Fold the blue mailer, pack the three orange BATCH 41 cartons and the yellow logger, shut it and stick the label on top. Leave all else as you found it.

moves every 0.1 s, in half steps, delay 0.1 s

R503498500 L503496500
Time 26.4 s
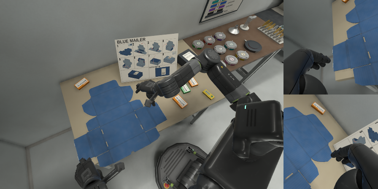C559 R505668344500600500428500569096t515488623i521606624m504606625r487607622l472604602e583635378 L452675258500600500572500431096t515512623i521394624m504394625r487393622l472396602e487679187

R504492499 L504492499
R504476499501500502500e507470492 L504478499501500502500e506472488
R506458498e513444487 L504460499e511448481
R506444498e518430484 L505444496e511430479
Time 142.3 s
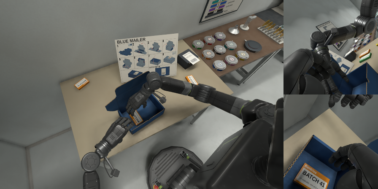C559 R497692338500600501417500444070t515505625i521589625m504589626r487589622l473591609e589670353 L484674304536573557448567447036t515479624i521428625m504428625r487427621l472425609e468662192

R599500552
R599500552500502500500
R596500552500504500500
R596502552
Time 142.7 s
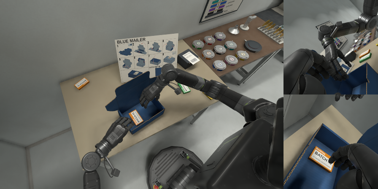C559 R517690349500600500416500446070t515505625i521589625m504589626r487589622l473591609e607671358 L485673304536573557448567447036t515479624i521428625m504428625r487427621l472425609e468662192

R597502553499504498500
R597500556499504498500
R594500559500504500500
R592500563500504500500
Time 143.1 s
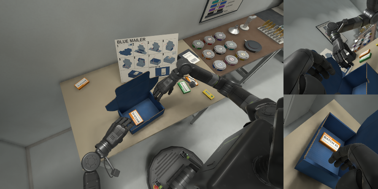C559 R537691360500600500414500449070t515505625i521589625m504589626r487589622l473591609e626669360 L485673304536573557448567447036t515479624i521428625m504428625r487427621l472425609e468662191

R587500566499506498500
R584500572499508498500
R581500574500508500500
R579502575502508499500
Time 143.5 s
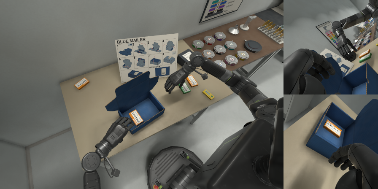C559 R555691374500600500412499452070t515505625i521589625m504589626r487589622l473591609e642664359 L485673304536573557448567447036t515479624i521428625m504428625r487427621l472425609e468662191

R581508574502508499500
R582516573500508500500
R581524569500508500500
R579530565502510499500
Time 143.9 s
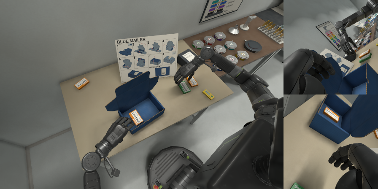C559 R572693390499600500409499458070t515505625i521589625m504589626r487589622l473591609e652660358 L485673304536573557448567447036t515479624i521428625m504428625r487427621l472425609e468662192

R579538563500510497500
R578540561499508498500
R564534549500506500500
R548524536502504499500
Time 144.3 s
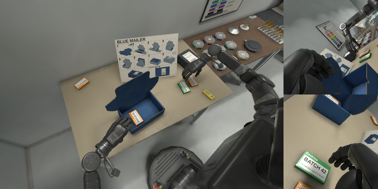C559 R588700403500600499407500463070t515505625i521589625m504589626r487589622l473591609e657658356 L485673304536573557448567447036t515479624i521428625m504428625r487427621l472425609e468662192

R528512519502502499500
R511504507
hold
hold
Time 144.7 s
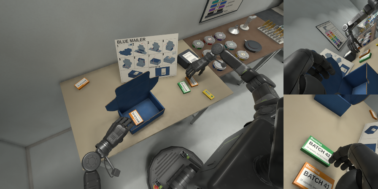C559 R595704408500600500406500465070t515505625i521589625m504589626r487589622l473591609e657657356 L485673304536573557448567447036t515479624i521428625m504428625r487427621l472425609e468662192

hold
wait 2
R496498498
hold
hold
